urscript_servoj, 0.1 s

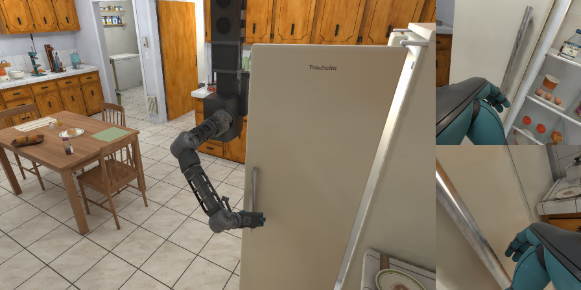R joints 41 100 -80 76 -3 75 127, 336 -558 1031, -17 81 -56, 98 20 0, 57, tips 15 11 124, 21 83 126, 4 83 125, -12 83 122. L joints 57 52 -80 129 6 -68 141, 521 81 1047, 45 -63 -63, -82 -57 -1, 79, tips 15 0 125, 21 -93 126, 4 -93 126, -13 -94 122. Torso joints 501. Base. Camera 554 -1424 1824, -36 82 -45, 92 40 0
servoj([0.7203, 1.7469, -1.3971, 1.3216, -0.0441, 1.3054, 2.2146]) # right
rq_move(103) # right
set_thumb([0.015, 0.011, 0.124]) # right
set_index([0.021, 0.083, 0.126]) # right
set_middle([0.004, 0.083, 0.125]) # right
set_ring([-0.012, 0.083, 0.122]) # right
servoj([0.9864, 0.9070, -1.4050, 2.2572, 0.1000, -1.1938, 2.4566]) # left
rq_move(46) # left
set_thumb([0.015, 0.000, 0.125]) # left
set_index([0.021, -0.093, 0.126]) # left
set_middle([0.004, -0.093, 0.126]) # left
set_ring([-0.013, -0.094, 0.122]) # left
set_torso([0.501])
set_base([0.000, 0.000, 0.0000])

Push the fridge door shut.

servoj([0.7174, 1.8187, -1.4183, 1.5034, -0.0212, 1.1925, 2.1940]) # right
set_thumb([0.014, 0.010, 0.124]) # right
servoj([0.9854, 1.0443, -1.3662, 2.2608, 0.1518, -1.1068, 2.4410]) # left
rq_move(45) # left
set_thumb([0.015, 0.001, 0.125]) # left
set_index([0.021, -0.094, 0.125]) # left
set_base([0.000, 0.000, -0.0002])
